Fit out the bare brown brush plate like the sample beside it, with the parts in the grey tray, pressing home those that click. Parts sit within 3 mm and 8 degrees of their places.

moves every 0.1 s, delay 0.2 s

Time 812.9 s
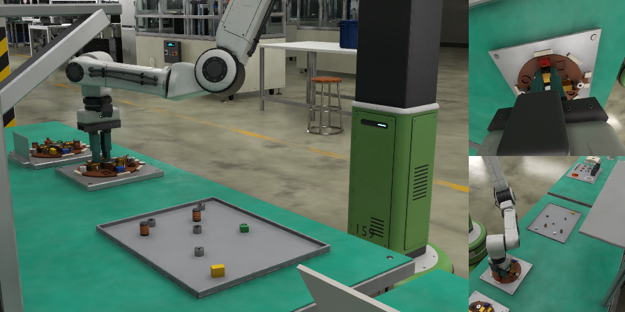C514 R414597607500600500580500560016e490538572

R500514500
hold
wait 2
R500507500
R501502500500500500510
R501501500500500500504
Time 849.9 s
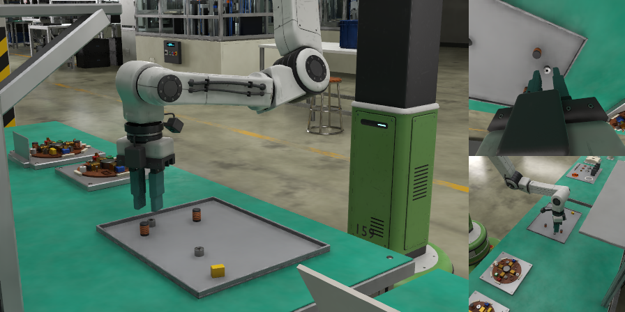C514 R457593508500600500408500539026e531537546

R501512500
R500513501
R500512501
R500509500
R500505500
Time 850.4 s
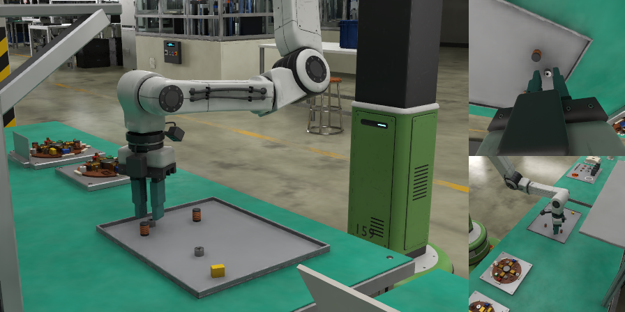C514 R457598508500600500408500539026e531537547

hold
hold
R500499500500500500474
hold
hold
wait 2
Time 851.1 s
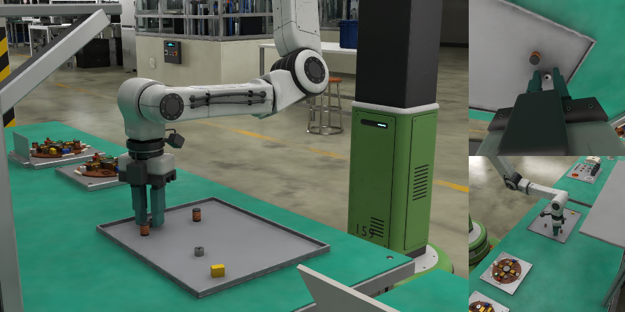C514 R457601508500600500408500539026e531538547

hold
hold
hold
R500492500
R500482501
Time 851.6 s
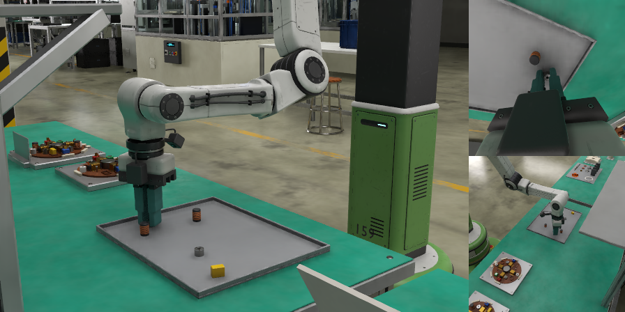C514 R457601508500600500408501539014e531538547

R496471507500497500500
R491466517500493500500
R485471530500489500500e492503507
R480480540500486500500
R477488545501484500500
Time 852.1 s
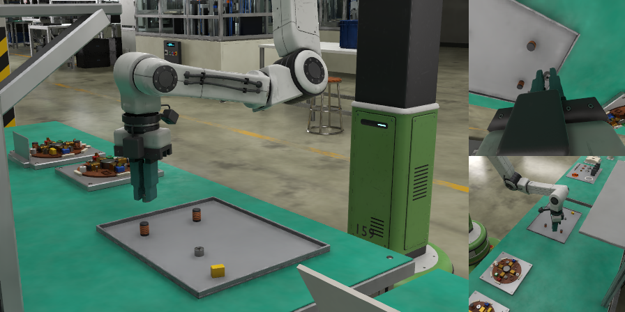C514 R454588513500600499405500532014e530538548

R476493546501483500500
R476497546500482500500
R476499546500482500500e484505517
R476499547500483500500e484503512
R476499547500483500500e483501510
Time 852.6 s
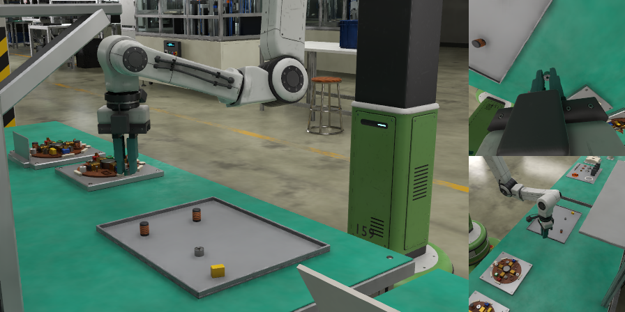C514 R442583538500600500400500501014e522542558

R476500547500483501500e482500507
R477500546500483501500e481498503
R477500545500482500500
R476500546500482500500
R476501547500483501500
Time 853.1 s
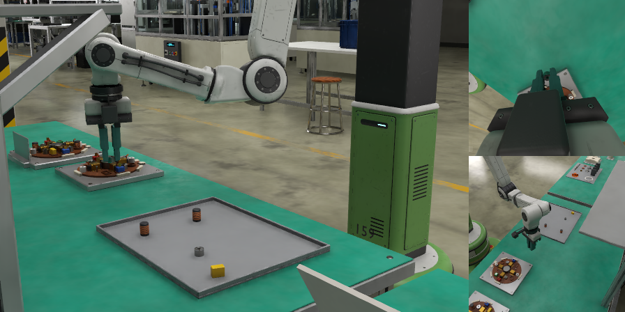C514 R429583563501600500405500469014e512542562

R476503546501483501500
R480508539501485501500
R485513529500489501500
R492515516500494501500
R497513506
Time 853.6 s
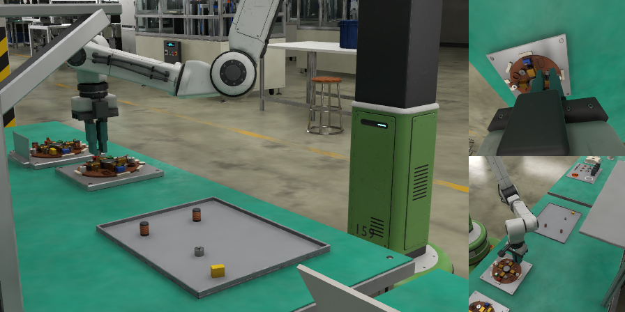C514 R417586586500600500418500442014e498539564

R500507501
R500502500500500500500
Re498498496
hold
hold
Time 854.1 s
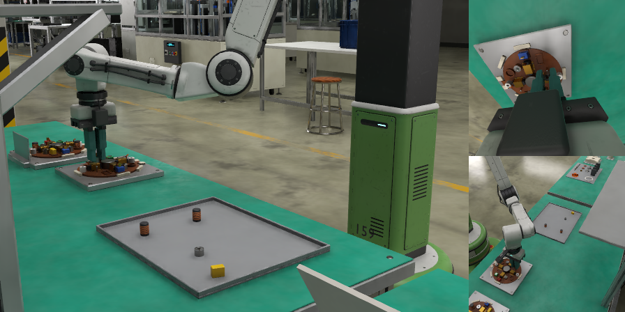C514 R415590589500600500420500439014e496538565

R501500500
R501502500
R501504499
R501506499
R500506500
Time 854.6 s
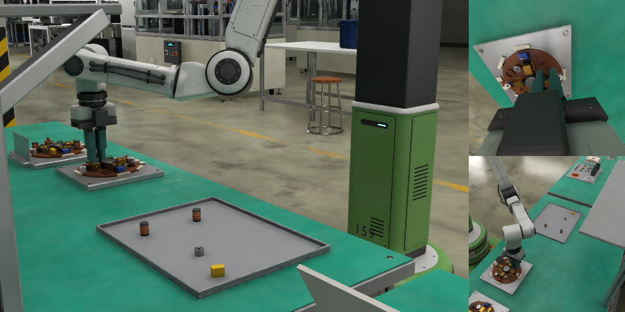C514 R415591589500600500420500439014e496538565

R500505501
R500505500
R500505500
R500505500
R500505500
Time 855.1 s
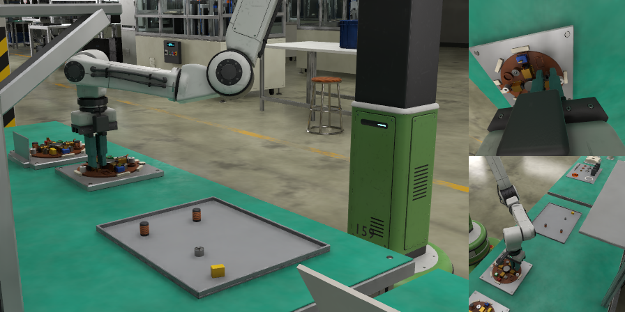C514 R416594589500600500420500439014e496538565

R500505500
R500505500
hold
R500501500
hold
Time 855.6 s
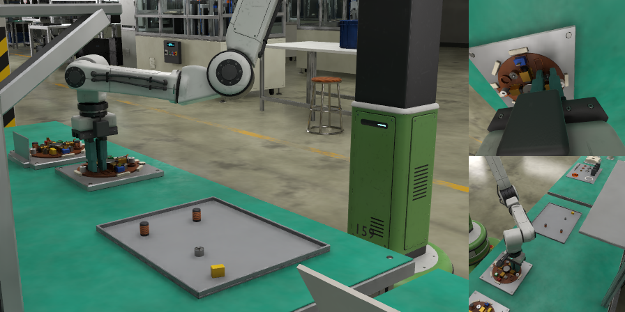C514 R415597589500600500420500439014e496539566

hold
R500501500500500500510
R500500500500500500505
hold
hold
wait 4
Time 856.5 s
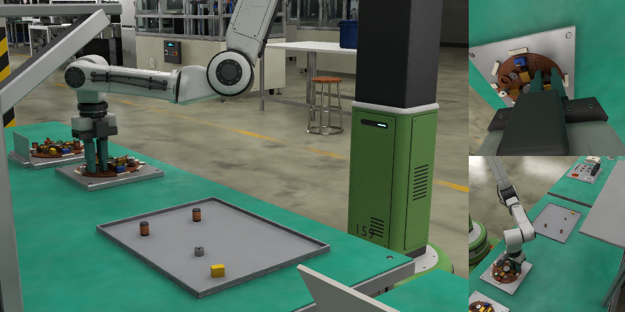C514 R415597589500600500420500439019e496539566

R500491500
R501481498
R506473489
R513471479500500500507
R520478467e521506497
R524487459
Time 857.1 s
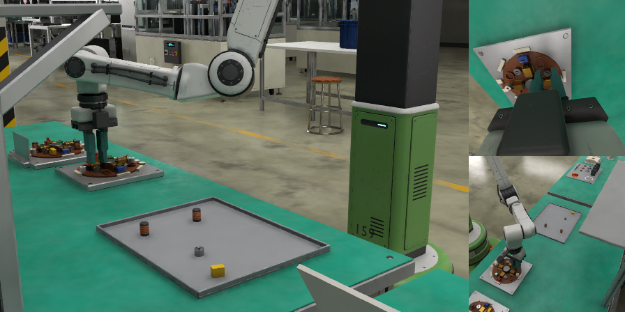C514 R417590587500600500420500440019e497539565

R526494454
R527498454
R527500453
R528501453
R528501453
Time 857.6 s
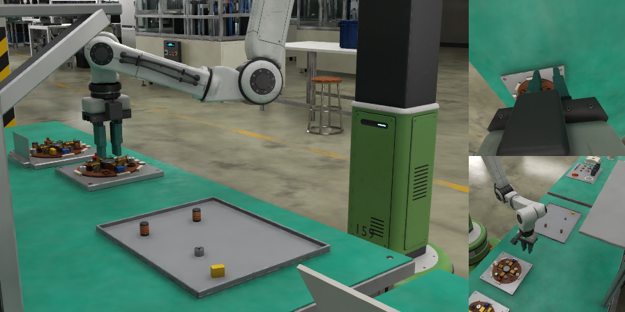C514 R429583565499600500420500439026e511543568

R527500453
R527500453
R527500453
R527500454
R527500454e507498484
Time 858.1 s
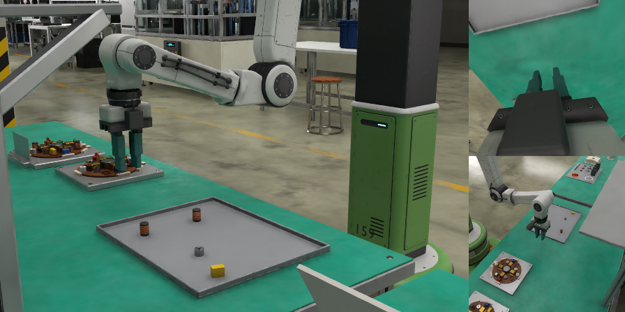C514 R444583539499600500420500440026e518545574

R527500454
R527500453
R526500454
R527500453
R527500453
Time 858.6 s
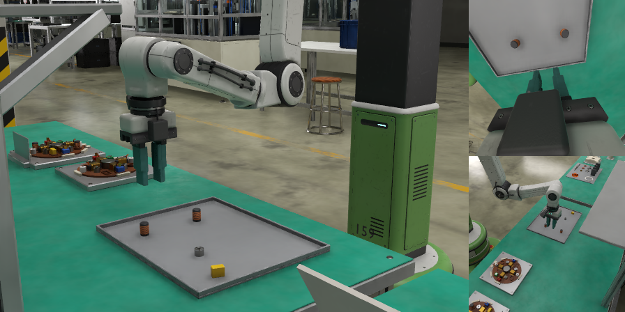C514 R459583514500600500420500440026e522544566

R527500454
R527502454e511489471
R526506455e511488471
R523513460e508490476
R518519469e505492482
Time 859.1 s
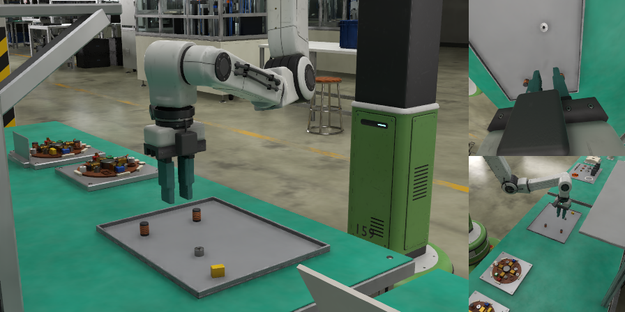C514 R473584489500600500420500440026e527539552

R511519482
R504516493
R500509499
hold
hold
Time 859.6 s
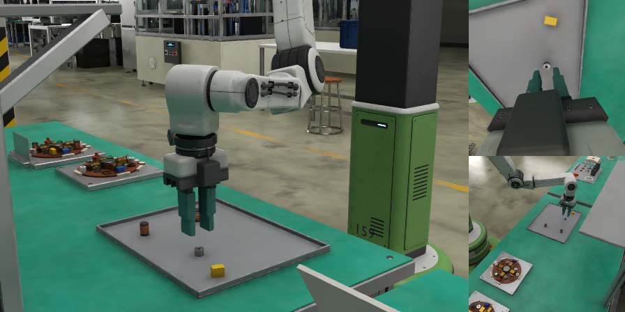C514 R481593475500600501420500440026e529536544

R501504500
R501510500
R501513500
R500513500
R500511501
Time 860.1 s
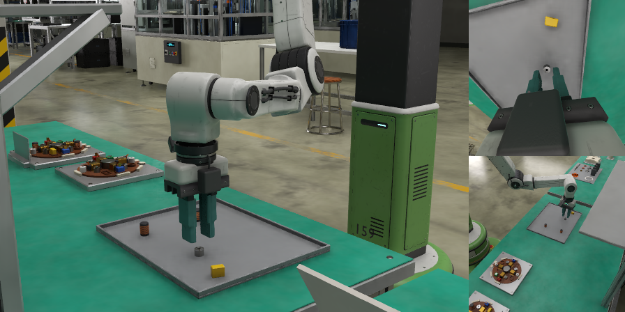C514 R482595475500600500420500439026e529536544

R500509501
R500505500
hold
hold
R500500500500500499474
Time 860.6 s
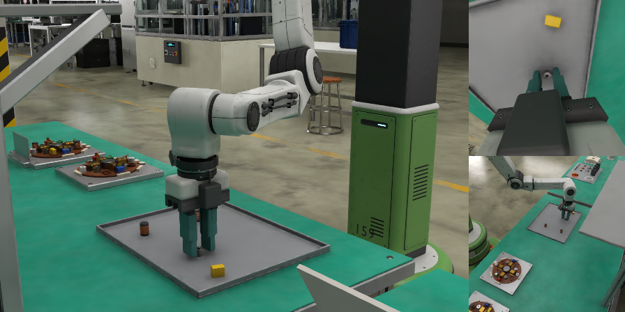C514 R482601475500600500420500439026e529536544

hold
R500499500500500500500
R500499500
hold
hold
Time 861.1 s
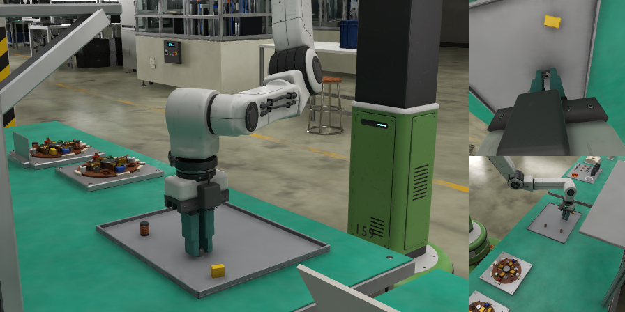C514 R482601475500600500420500439015e528536544

hold
hold
R500490500
R499480502
R496470511
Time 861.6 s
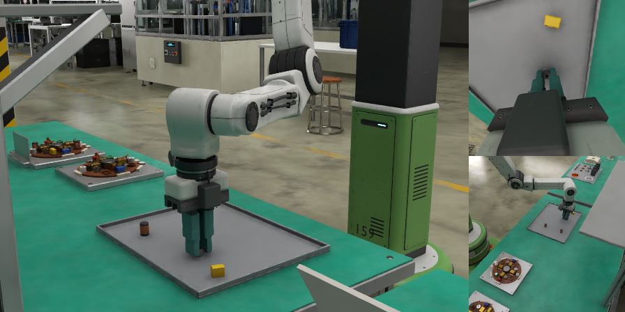C514 R482601475500600500420501439014e528536544

R491465523
R485471536
R481481545
R479489550e493512533
R478494552e492511535
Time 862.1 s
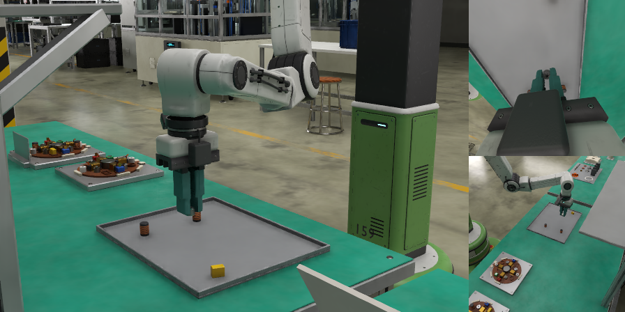C514 R477585486500600500420500440014e528539550

R478498552e490510537
R478500552e489508538
R478500551500500500500
R478499551
R478500552
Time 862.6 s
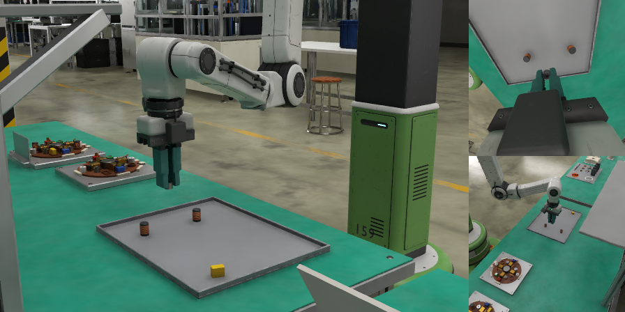C514 R465583514500600500420500439014e523545570

R479500551
R479500551
R478500551e495498532
R478500551
R478499551
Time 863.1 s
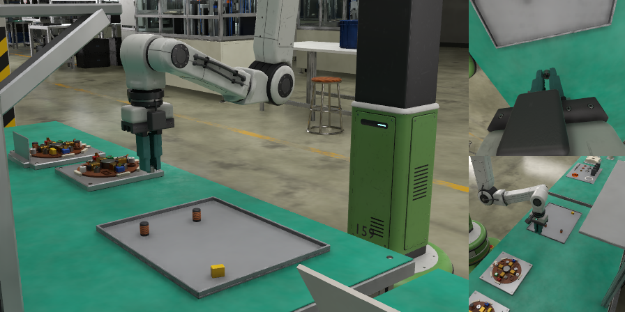C514 R453583542500600500420500439014e518546590

R479499551
R479500552
R478500552e496497516
R478500551
R478500550
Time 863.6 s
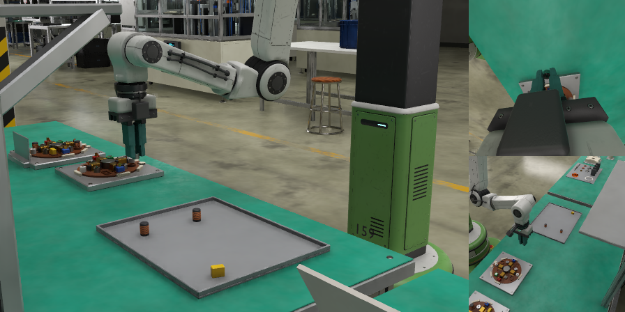C514 R441583570501600500420500439014e517544602

R478499551
R478500551
R479502550
R481507544
R485513536e493492516
